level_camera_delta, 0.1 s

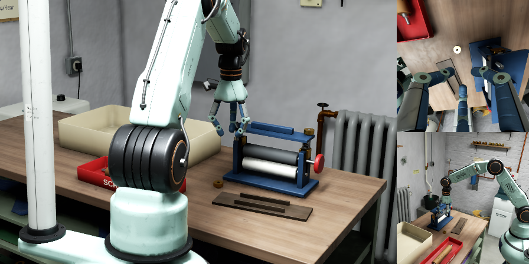R 90 464 1483, 0 100 0, 96 0 29, 37, tips 0 -27 147, 23 13 146, -23 14 147. Base. Camera 638, 0 30 95, 100 0 0

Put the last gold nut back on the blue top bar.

R474540501500468501501t500499500i500500500m500500500 B500500500
